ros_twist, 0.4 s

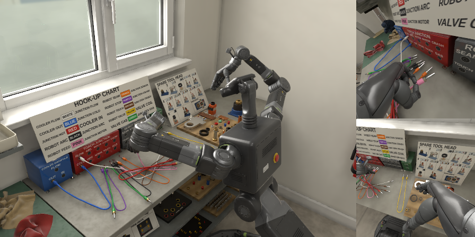R 396 -281 331, -27 55 -79, 94 -3 -34, 96, tips 15 -12 123, 21 106 124, 4 106 125, -13 107 122, -28 104 102. L 583 214 59, 21 -6 -98, -30 -95 0, 0, tips 18 -38 106, 19 -53 109, 7 -45 63, -10 -42 56, -22 -41 51. Base. Camera -436 1108 974, 56 -68 -47, -77 -64 2

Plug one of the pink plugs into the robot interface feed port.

right_twist: {linear: {x: 0.000, y: 0.000, z: 0.000}, angular: {x: 0.00, y: 0.00, z: 0.00}}
right_gripper: {position: 0.096}
right_thumb: {thumb_x: 0.000, thumb_y: 0.000, thumb_z: 0.000}
right_index: {index_x: 0.000, index_y: 0.000, index_z: 0.000}
right_middle: {middle_x: 0.000, middle_y: 0.000, middle_z: 0.000}
right_ring: {ring_x: 0.000, ring_y: 0.000, ring_z: 0.000}
right_little: {little_x: 0.000, little_y: 0.000, little_z: 0.000}
left_twist: {linear: {x: 0.003, y: -0.010, z: 0.001}, angular: {x: 0.00, y: 0.00, z: 0.02}}
left_gripper: {position: 0.000}
left_thumb: {thumb_x: 0.000, thumb_y: -0.003, thumb_z: -0.005}
left_index: {index_x: 0.001, index_y: 0.006, index_z: -0.007}
left_middle: {middle_x: 0.000, middle_y: 0.000, middle_z: 0.000}
left_ring: {ring_x: 0.000, ring_y: 0.000, ring_z: 0.000}
left_little: {little_x: 0.000, little_y: 0.000, little_z: 0.000}
cmd_vel: {linear: {x: 0.000, y: 0.000}, angular: {z: 0.000}}
